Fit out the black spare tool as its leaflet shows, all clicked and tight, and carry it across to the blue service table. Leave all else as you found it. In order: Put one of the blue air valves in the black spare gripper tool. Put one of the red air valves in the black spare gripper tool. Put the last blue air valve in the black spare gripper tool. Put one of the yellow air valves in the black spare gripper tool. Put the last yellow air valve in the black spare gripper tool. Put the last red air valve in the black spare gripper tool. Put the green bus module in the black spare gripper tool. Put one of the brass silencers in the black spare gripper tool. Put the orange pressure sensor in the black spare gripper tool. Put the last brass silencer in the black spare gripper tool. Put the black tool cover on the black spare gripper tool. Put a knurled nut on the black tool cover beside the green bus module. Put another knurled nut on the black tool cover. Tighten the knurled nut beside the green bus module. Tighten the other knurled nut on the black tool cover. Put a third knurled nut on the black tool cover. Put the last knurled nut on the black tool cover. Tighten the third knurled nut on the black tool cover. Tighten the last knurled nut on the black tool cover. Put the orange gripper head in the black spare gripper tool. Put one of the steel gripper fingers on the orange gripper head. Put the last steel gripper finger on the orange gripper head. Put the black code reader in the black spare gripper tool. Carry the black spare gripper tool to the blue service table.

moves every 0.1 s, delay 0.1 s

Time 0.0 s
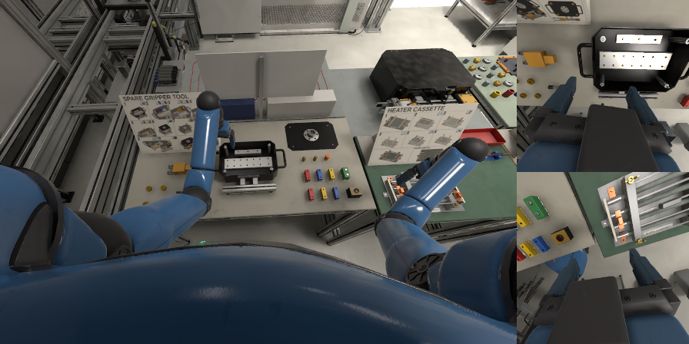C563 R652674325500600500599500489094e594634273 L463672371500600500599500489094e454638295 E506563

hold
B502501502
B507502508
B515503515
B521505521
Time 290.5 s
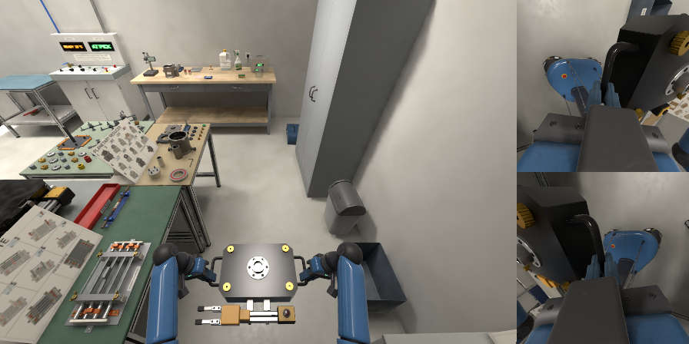C543 R545702320451587501587549501012e556657239 L458702320550586500586450498012e447657239 E500542

B540500500
B540500499
B541500499
B541500500
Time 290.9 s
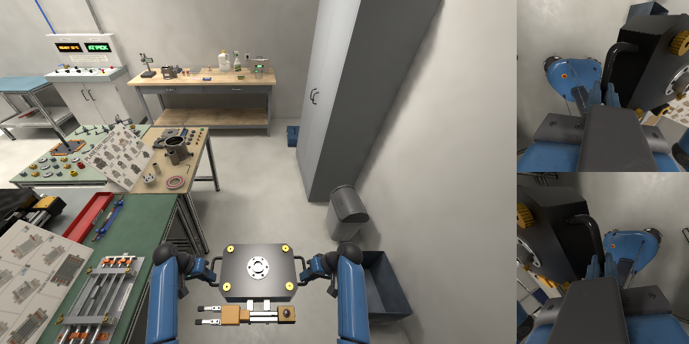C543 R545702320451587501587549501012e556657239 L458702320550586500586450498012e447657239 E500542

B542500500
B542500499
B542501499
B542501500
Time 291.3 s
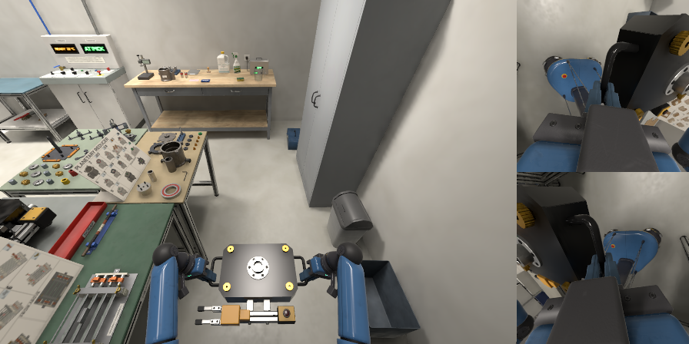C543 R545702320451587501587549501012e556657239 L458702320550586500586450498012e447657239 E500542

B542500500
B542500499
B542500499
B543500499
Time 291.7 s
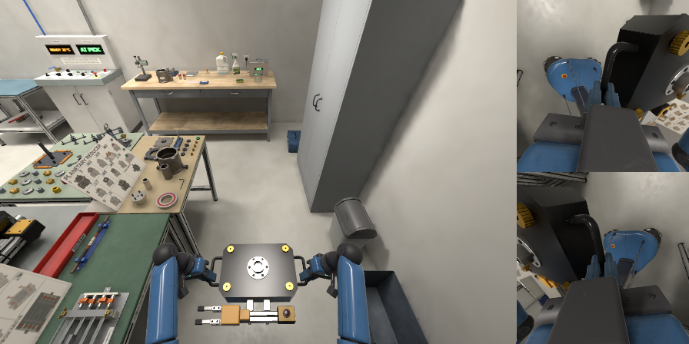C543 R545702320451587501587549501012e556657239 L458702320550586500586450498012e447657239 E500542

B543500500
B542500500
B541500499
B541500499
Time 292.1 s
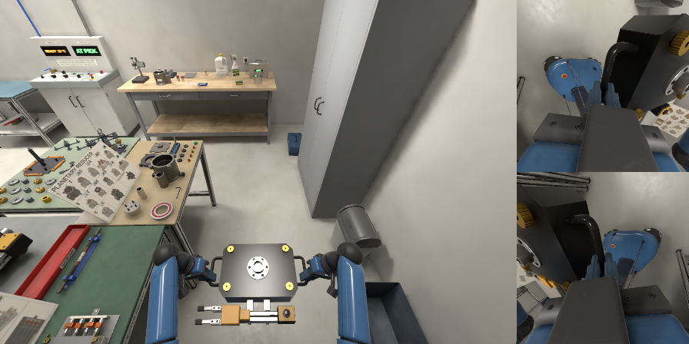C543 R545702320451587501587549501012e556657238 L458702320550587500586450498012e447657239 E500542

B541500500
B541500500
B540500499
B540500499
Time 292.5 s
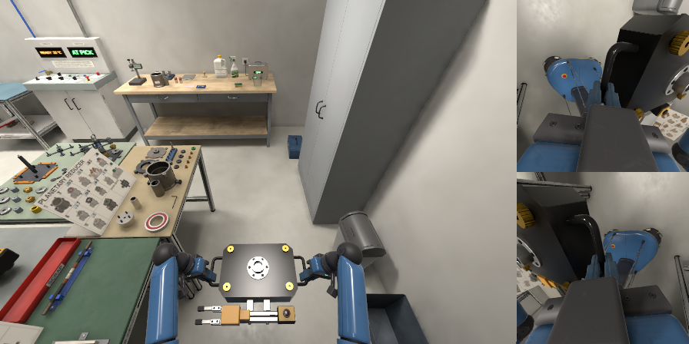C543 R545702320451587501587549501012e556657239 L458702320550587500586450498012e447657239 E500542

B539500500
B538500500
B537500499
B537500499
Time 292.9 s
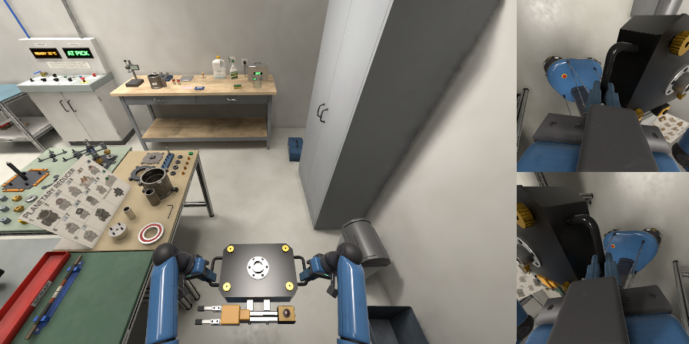C543 R545702320451587501587549501012e556657239 L458702320550586500586450498012e447657239 E500542

B536501500
B535501500
B535500499
B534499499
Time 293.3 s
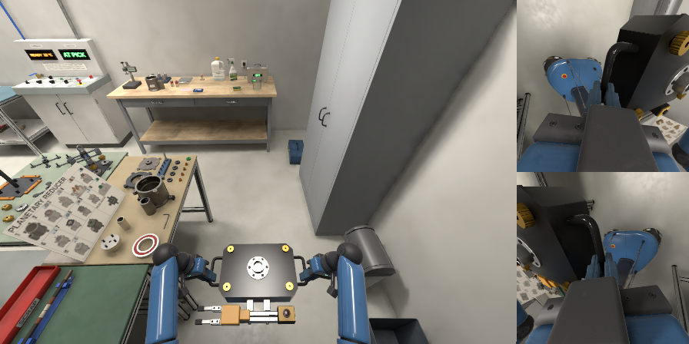C543 R545702320451587501587549501012e556657239 L458702320550586500586450498012e447657239 E500542

B532500500
B531500500
B530500499
B529500499
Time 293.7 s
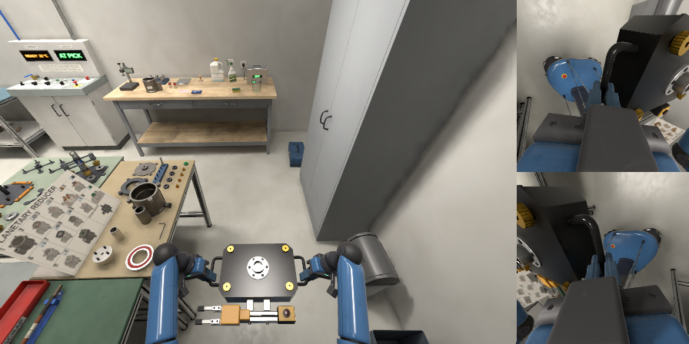C543 R545702320450587501587550501012e556657239 L458702320550587500587450498012e447657239 E500542

B528500500
B527500500
B526500500
B524500500
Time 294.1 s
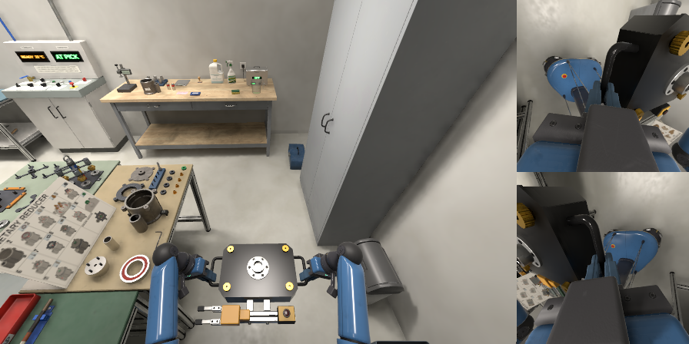C543 R545702320451587501587549501012e556657241 L458702320550586500586450498012e447657241 E500542

B523500500
B521501499
B520500499
B519500500
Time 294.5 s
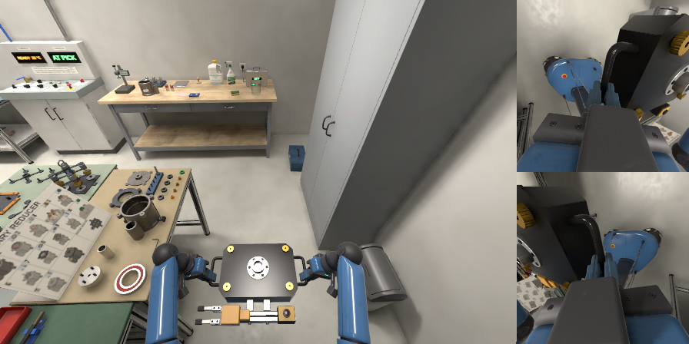C543 R545702320450587501587550501012e556657240 L458702320550587500587450498012e447657240 E500542

B518500500
B516500500
B514500500
B513500500
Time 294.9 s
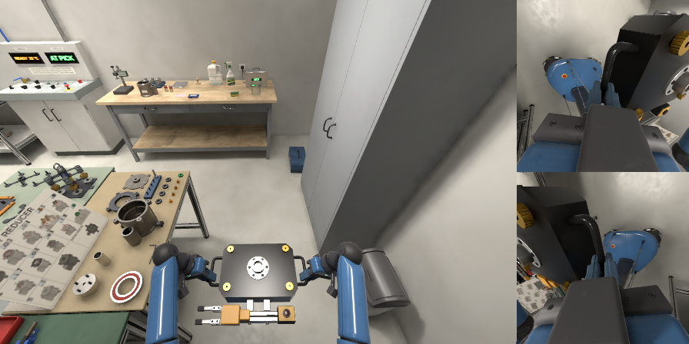C543 R545702320451587501587549501012e556657240 L458702320550586500586450498012e447657240 E500542

B511500500
B510500500
B508500499
B507500499
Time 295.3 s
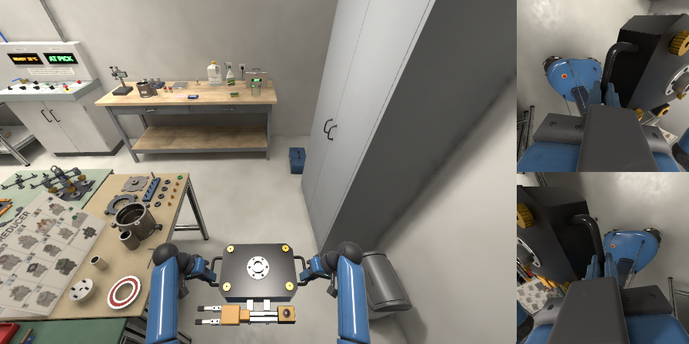C543 R545702320451587501587549501012e556657240 L458702320550586500586450498012e447657241 E500542

B505500500
B504500501
hold
hold
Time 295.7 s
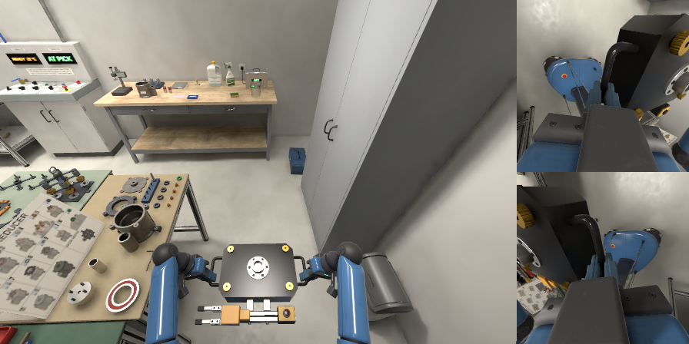C543 R545702320451587501587549501012e556657240 L458702320550587500587450498012e447657241 E500542

B501500499
B503500500
B504500500
B505500500
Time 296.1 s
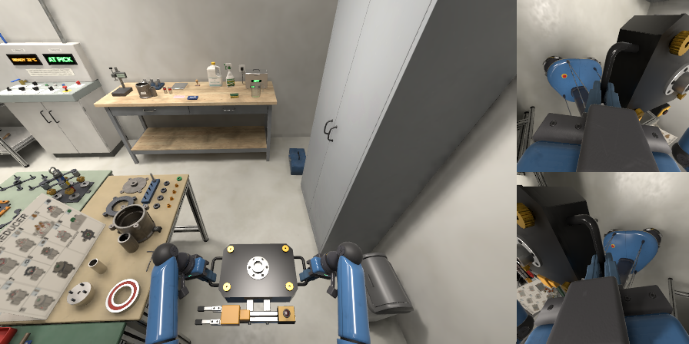C543 R545702320451587501587549501012e556657241 L458702321550587500586450498012e447657242 E500542

B507500500
B509500500
B510500500
B512500500
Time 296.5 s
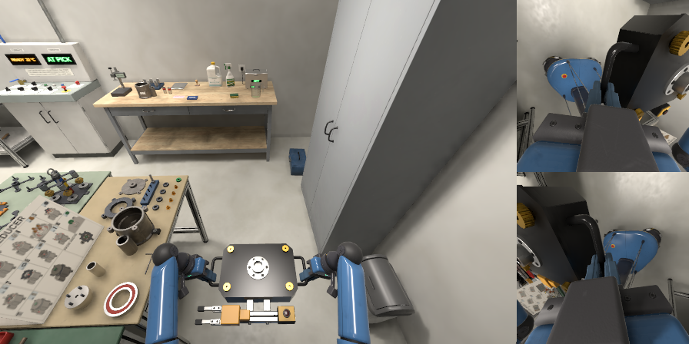C543 R545702320451587501587549501012e556657241 L458702320550586500586450498012e447657241 E500542

B513500500
B514499500
B516499501
B518500501
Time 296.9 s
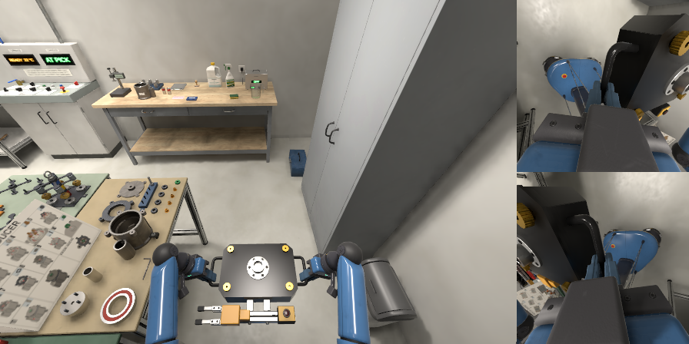C543 R545702320451587501587549501012e556657240 L458702320550586500586450498012e447657241 E500542

B518500500
B519500500
B521499501
B523499501
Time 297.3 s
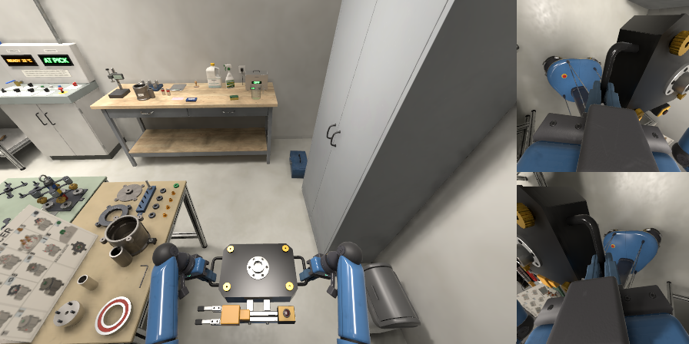C543 R545702320451587501587549501012e556657241 L458702320550586500586450498012e447657242 E500542

B524500500
B525500500
B526499500
B527499501
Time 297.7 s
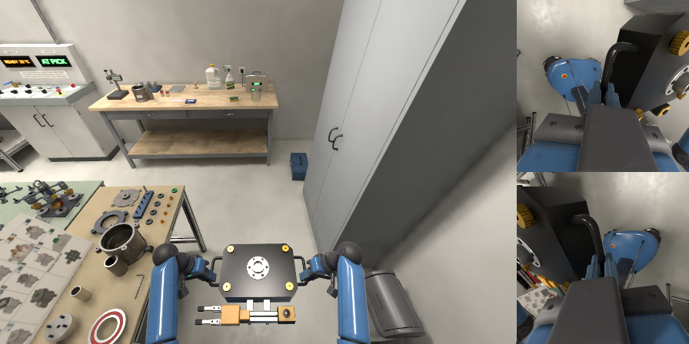C543 R545702320451587501587549501012e556657241 L458702320550586500586450498012e447657241 E500542

B528500501
B530500500
B531499500
B532499501
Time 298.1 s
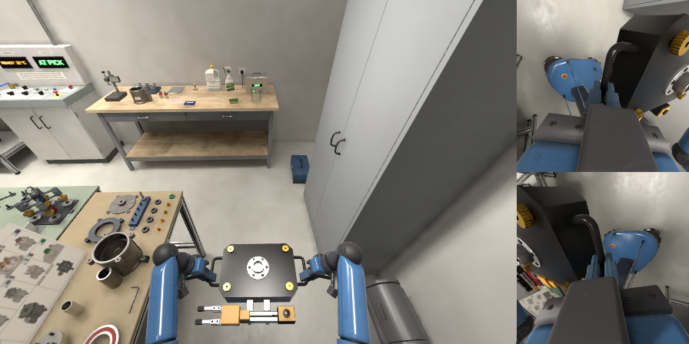C543 R545702320451587501587549501012e556657240 L458702320550586500586450498012e447657240 E500542

B532499501
B534499500
B534499500
B535500501
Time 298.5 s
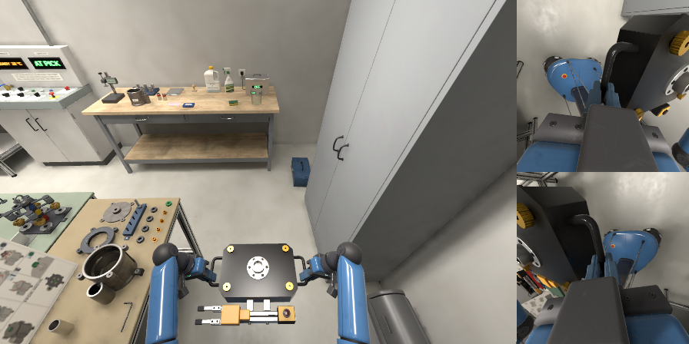C543 R545702320451587501587549501012e556657241 L458702320550587500587450498012e447657242 E500542

B536500501
B537499501
B538499500
B538499500
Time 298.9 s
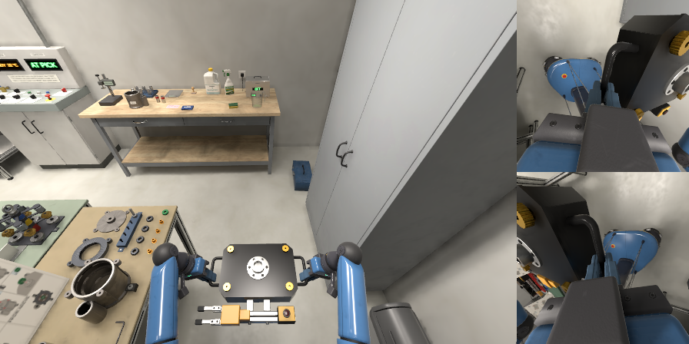C543 R545702320451587501587549501012e556657239 L458702320550586500586450498012e447657240 E500542

B539499501
B539499501
B540500501
B540500501
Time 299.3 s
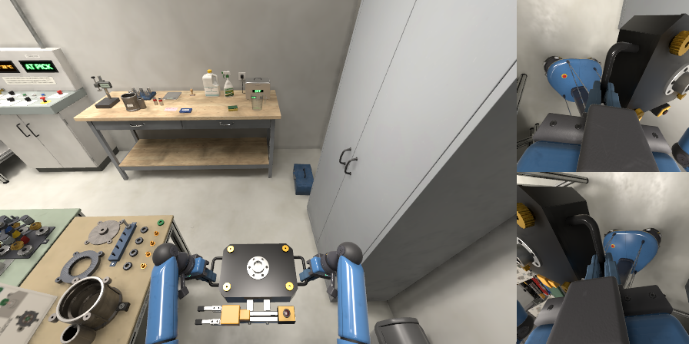C543 R545702320450587501587550501012e556657241 L458702320550587500587450498012e447657241 E500542

B541499500
B541499500
B542499501
B542499501
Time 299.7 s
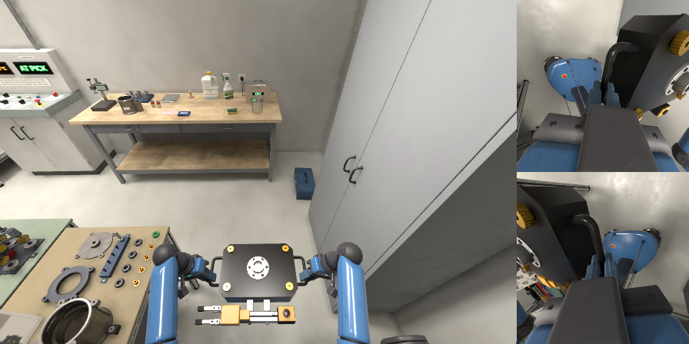C543 R545702320451587501587549501012e556657239 L458702320550586500586450498012e447657239 E500542

B542499501
B542499501
B542499500
B542499500
